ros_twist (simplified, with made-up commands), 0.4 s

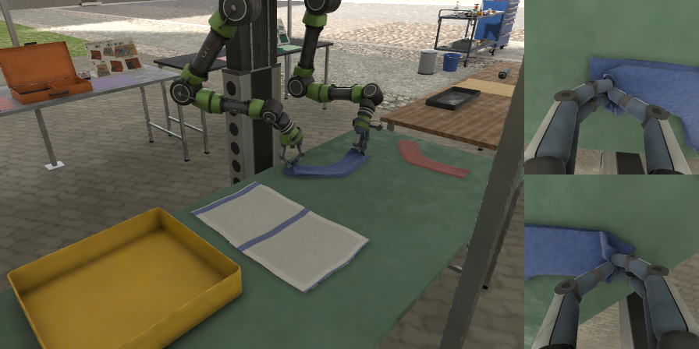R 217 -110 38, 2 2 -100, -63 -77 -3, 0, tips 0 -5 142, 12 8 145, -12 7 145. L 339 184 38, 0 -4 -100, 14 -99 4, 0, tips 0 4 141, 12 -8 144, -12 -8 145. Base. Camera 1119 -1115 705, -65 60 -47, 69 72 -3

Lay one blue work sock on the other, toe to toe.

right_twist: {linear: {x: -0.012, y: -0.009, z: 0.002}, angular: {x: 0.00, y: 0.00, z: 0.00}}
right_gripper: {position: 0.041}
right_thumb: {thumb_x: 0.000, thumb_y: -0.074, thumb_z: 0.017}
right_index: {index_x: 0.000, index_y: 0.063, index_z: 0.012}
right_middle: {middle_x: 0.000, middle_y: 0.066, middle_z: 0.012}
left_twist: {linear: {x: -0.005, y: 0.017, z: 0.002}, angular: {x: 0.00, y: 0.00, z: 0.00}}
left_gripper: {position: 0.041}
left_thumb: {thumb_x: 0.000, thumb_y: 0.074, thumb_z: 0.017}
left_index: {index_x: 0.000, index_y: -0.066, index_z: 0.012}
left_middle: {middle_x: 0.000, middle_y: -0.063, middle_z: 0.012}
cmd_vel: {linear: {x: 0.000, y: 0.000}, angular: {z: 0.000}}
